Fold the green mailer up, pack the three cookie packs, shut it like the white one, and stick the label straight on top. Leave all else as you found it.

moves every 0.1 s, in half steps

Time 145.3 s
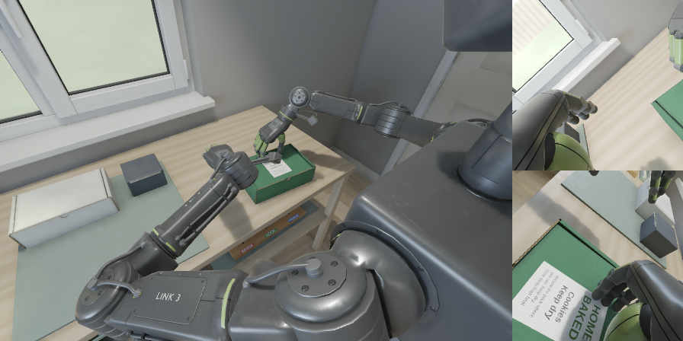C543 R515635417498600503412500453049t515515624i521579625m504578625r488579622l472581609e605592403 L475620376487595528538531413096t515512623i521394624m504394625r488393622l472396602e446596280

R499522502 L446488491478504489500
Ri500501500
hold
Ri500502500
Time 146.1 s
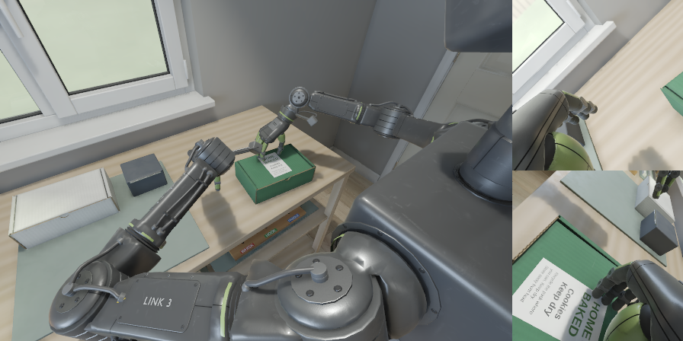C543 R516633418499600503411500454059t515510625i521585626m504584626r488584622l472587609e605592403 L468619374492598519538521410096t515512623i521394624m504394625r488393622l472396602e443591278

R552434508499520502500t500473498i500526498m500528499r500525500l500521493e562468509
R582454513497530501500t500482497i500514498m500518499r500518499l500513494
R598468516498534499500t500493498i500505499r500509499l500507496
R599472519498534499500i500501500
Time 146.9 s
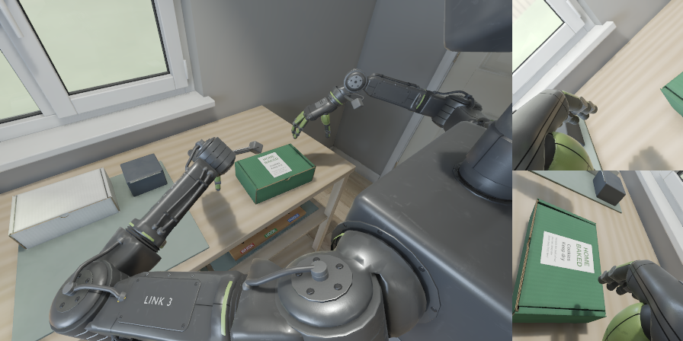C543 R554618426499600501400499502096t515487623i521606624m504606625r488607622l473603603e643580396 L469619374492598519538521410096t515512623i521394624m504394625r488393622l472396602e443591277

R597474518496536499500
R589474518498532499500
R555484511498520499500
R518492502
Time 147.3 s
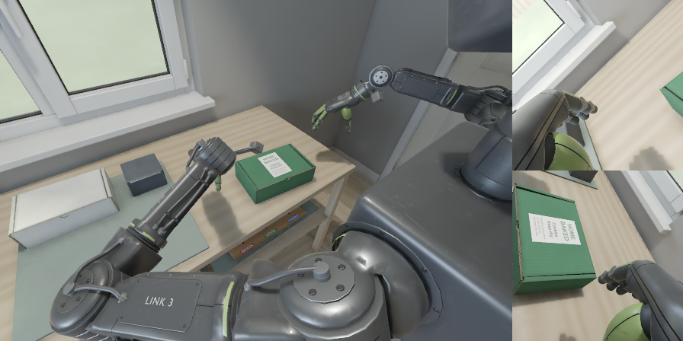C543 R569614429499600500402499521096t515487623i521606624m504606625r488607622l473603603e657572388 L469618374492598519538521410096t515512623i521394624m504394625r488393622l472396602e443591277

hold
hold
hold
hold
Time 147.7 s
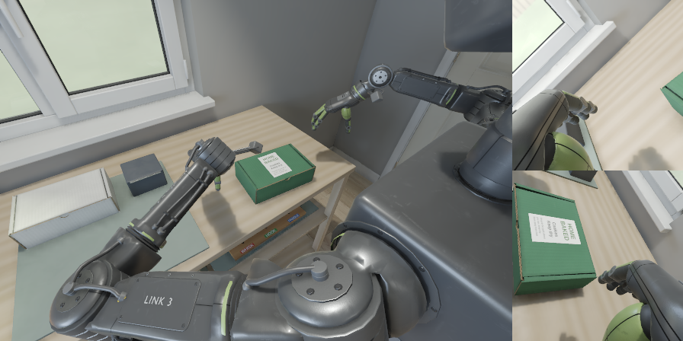C543 R569614429500600500402500521096t515487623i521606624m504606625r488607622l473603603e657572388 L469619374492598519538521410096t515512623i521394624m504394625r488393622l472396602e443591277

hold
hold
hold
hold
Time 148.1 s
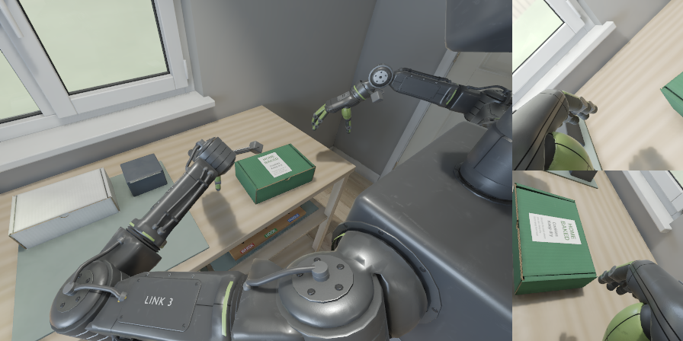C543 R569614429500600500402500521096t515487623i521606624m504606625r488607622l472603603e657572388 L469619374492598519538521410096t515512623i521394624m504394625r488393622l472396602e443591277

hold
hold
hold
hold
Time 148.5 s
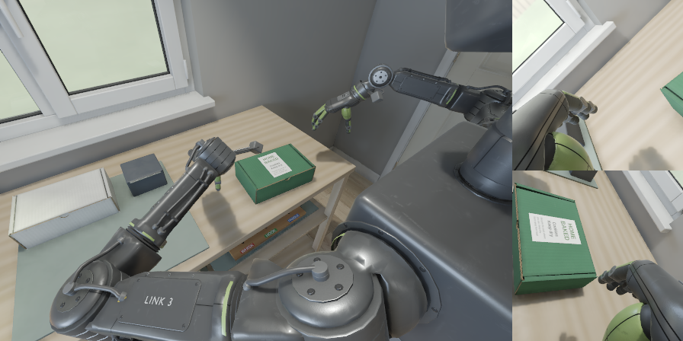C543 R569614429500600500402500521096t515487623i521606624m504606625r488607622l472603603e657572388 L469619374492598519538521410096t515512623i521394624m504394625r488393622l472396602e443591277

done
